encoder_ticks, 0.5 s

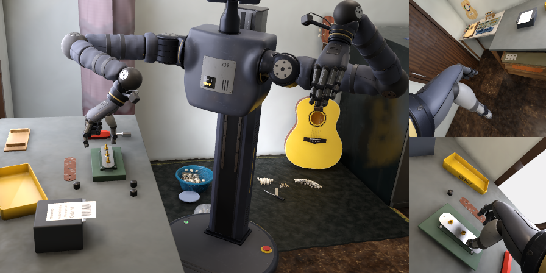R joints 93 51 -100 127 54 -99 114, 476 -229 83, 0 0 -100, 78 -62 0, 47, tips 15 4 125, 15 88 126, 6 43 74, -9 40 66, -21 39 60. L joints 18 92 30 117 97 -99 29, 374 410 346, 0 0 -100, -100 0 0, 96, tips 15 12 123, 21 -106 124, 4 -106 125, -13 -107 122, -28 -104 102. Torso joints 586. Camera 1607 669 740, -83 -39 -40, -45 89 6
3112,2628,914,3496,2662,921,3346,47,15,4,125,15,88,126,6,43,74,-9,40,66,-21,39,60,2255,3094,2393,3383,3151,918,2375,96,15,12,123,21,-106,124,4,-106,125,-13,-107,122,-28,-104,102,586

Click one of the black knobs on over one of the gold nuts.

3092,2465,935,3202,2691,927,3348,22,15,22,125,15,73,126,6,44,74,-10,39,66,-21,39,60,2256,3087,2392,3387,3147,914,2375,96,15,12,123,21,-106,124,4,-106,125,-13,-107,122,-28,-104,102,588
